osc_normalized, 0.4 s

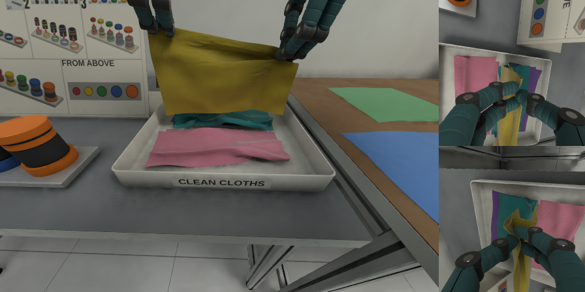R 483 -109 164, 34 18 -92, -94 -4 -35, 0, tips 0 0 144, 12 10 147, -12 16 144. L 453 81 191, 33 17 -93, 94 4 34, 0, tips 0 14 143, 12 1 143, -12 4 144. Base. Head 0 40. Camera 190 0 196, 77 0 -64, 0 -100 0

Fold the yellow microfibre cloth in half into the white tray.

[0.001, -0.011, -0.102, 0.049, 0.005, 0.024, 1.00, 0.000, 0.000, 0.000, 0.000, 0.000, 0.000, 0.000, 0.000, 0.000, -0.017, -0.020, -0.071, 0.047, 0.003, 0.023, 1.00, 0.000, 0.000, 0.000, 0.000, 0.000, 0.000, 0.000, 0.000, 0.000, 0.000, 0.000, 0.000, 0.000, 0.000]
